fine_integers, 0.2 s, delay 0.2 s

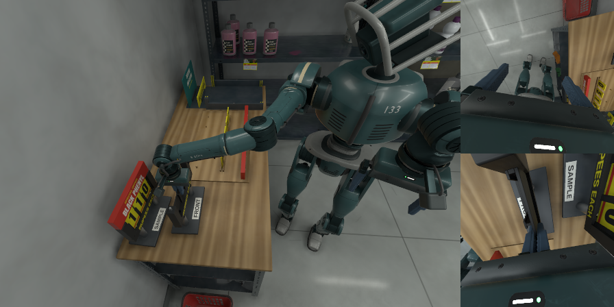R 524 -488 161, 0 -1 -100, 46 -89 1, 4. L 409 79 419, 0 0 -100, 0 -100 0, 110. Base. Camera 772 -80 863, -54 -36 -76, -50 87 -5
52394,-48812,16140,30461,7373,-34,365,40933,7851,41874,31410,30,6,11000,0,0,0

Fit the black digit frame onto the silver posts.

52402,-48808,15217,30458,7372,-41,19,40925,7877,41850,31408,30,8,11000,12,14,-1
